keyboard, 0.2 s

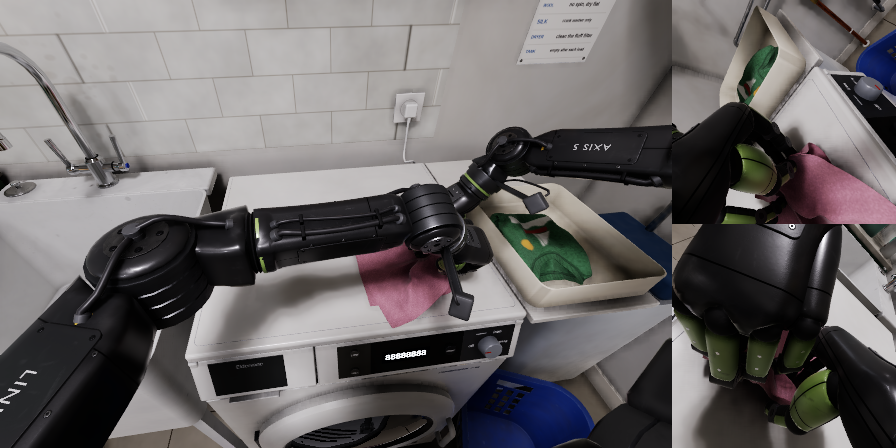R 190 428 402, 0 100 0, -99 0 -16, 37, tips 15 21 124, 21 73 125, 4 73 125, -12 73 122, -28 75 109. L 201 412 334, -6 93 36, -99 0 -17, 0, tips 15 -41 123, 22 -55 125, 4 -56 124, -12 -51 122, -28 -53 109. Base. Head -18 42. Camera 1317, 0 67 74, 100 0 0

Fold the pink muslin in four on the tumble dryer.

R> r7 L> r7 k1
